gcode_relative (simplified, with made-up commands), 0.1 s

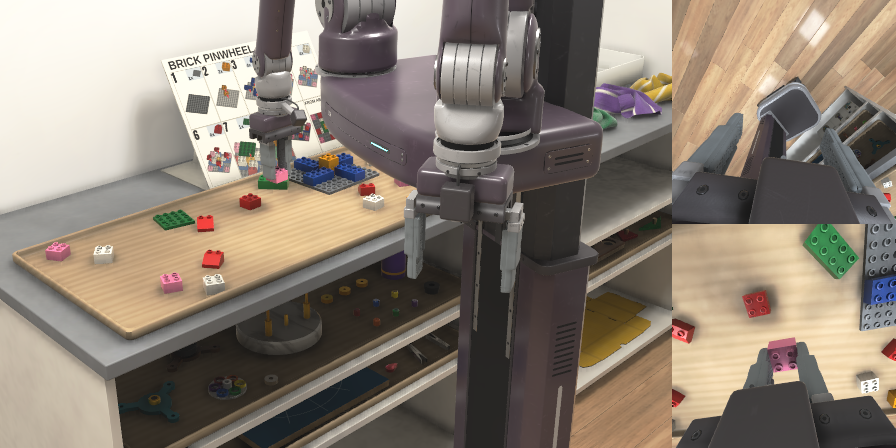R 81 -524 92, 0 -1 -100, -93 -36 1, 30. L 192 338 279, 0 0 -100, 71 -71 0, 94. Base. Camera 698 1119 742, -38 -83 -40, -91 42 -1

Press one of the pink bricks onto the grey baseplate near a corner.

T1 G91 G1 X-1.3 Y-0.6 Z-0.2 A0.0 B-0.2 C0.0 S20.6
T2 G91 G1 X-1.6 Y-0.6 Z0.5
M100 (base) -24.3 -8.1 0.0
